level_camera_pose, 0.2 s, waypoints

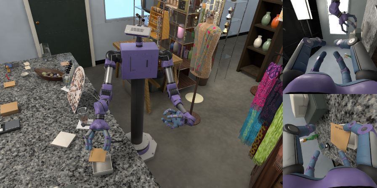R -251 1045 902, 0 64 -77, 70 55 45, 126, tips 0 -73 179, 72 -4 179, -4 73 179, -73 0 179. L 216 1022 1178, -81 -43 -41, -58 71 40, 44, tips 0 32 179, 31 0 178, 0 -32 179, -32 0 179. Camera 1209, 2 57 82, 100 -3 0
R437761475500564423570555545126t500500500i500500500m500500500r500500500 L554755544419457459442571540044t500500500i500500500m500500500r500500500

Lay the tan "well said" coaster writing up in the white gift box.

R441764470512579440558544569111i492506500m505492500 L554755544419458460443571541045m500499500
